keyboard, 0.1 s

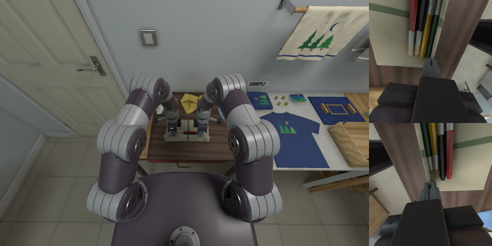R 96 767 408, -1 98 -19, 2 19 98, 6. L -65 767 412, 0 98 -18, -2 -18 -98, 2. Base. Head 0 57. Camera 1618, 0 84 54, 100 0 0

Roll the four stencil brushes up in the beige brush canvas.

R> x2 L> z2
